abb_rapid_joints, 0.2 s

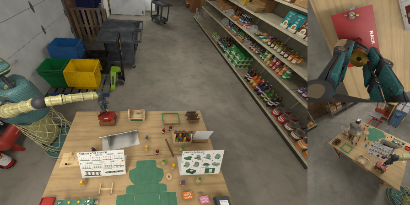R joints 117 -3 48 59 -43 -73 -119, 892 145 273, 0 0 -100, -28 -96 0, 29. Torso joints 703. Base. Camera 1578 -710 1518, -9 66 -75, 98 20 6
MoveAbsJ [116.7,-3.3,48.3,59.3,-42.8,-72.9,-119.1], vmax, fine, tool0;
g_MoveTo 28.9;
Set_torso [703.3];
Set_base [0.0,0.0,0.0];

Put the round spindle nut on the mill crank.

MoveAbsJ [116.6,-3.2,48.2,59.5,-42.9,-72.6,-119.0], vmax, fine, tool0;
g_MoveTo 16.8;
